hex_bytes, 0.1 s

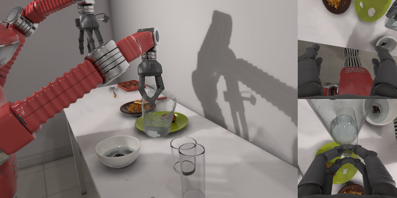R -18 325 970, -3 96 -29, -99 -7 -15, 0, tips 19 -6 144, 18 4 145, -18 6 145, -18 -3 145. L -241 143 1080, 0 100 0, 54 0 -84, 126, tips 18 74 147, 18 -74 147, -18 -74 147, -18 74 147. Camera 483, -3 32 95, 100 8 0

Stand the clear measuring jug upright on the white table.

83B78085A83C8B3795FFF800800800800800800800800800800800800800800800800800800000800800800800800800800800800800800800
